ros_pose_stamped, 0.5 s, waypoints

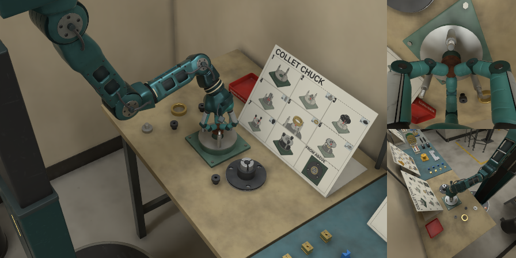R 502 -57 919, 0 0 -100, -45 89 0, 11, tips 0 -15 136, 12 7 136, -12 7 136. Base. Camera -266 -998 2101, 41 58 -70, 81 -59 -1
pose: {position: {x: 0.5016, y: -0.0571, z: 0.9185}, orientation: {x: -0.232, y: 0.973, z: -0.001, w: 0.002}}
gripper: {position: 0.0114}
thumb: {thumb_x: 0.0000, thumb_y: -0.0146, thumb_z: 0.1357}
index: {index_x: 0.0119, index_y: 0.0069, index_z: 0.1355}
middle: {middle_x: -0.0119, middle_y: 0.0068, middle_z: 0.1360}
base: {forward: 0.0000, left: 0.0000, turn_left: 0.000}

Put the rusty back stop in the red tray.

pose: {position: {x: 0.5235, y: -0.0453, z: 1.0031}, orientation: {x: -0.275, y: 0.961, z: -0.013, w: 0.003}}
gripper: {position: 0.0000}
thumb: {thumb_x: 0.0000, thumb_y: -0.0081, thumb_z: 0.1317}
index: {index_x: 0.0029, index_y: 0.0018, index_z: 0.1295}
middle: {middle_x: -0.0033, middle_y: 0.0013, middle_z: 0.1304}
base: {forward: -0.0001, left: 0.0000, turn_left: 0.000}
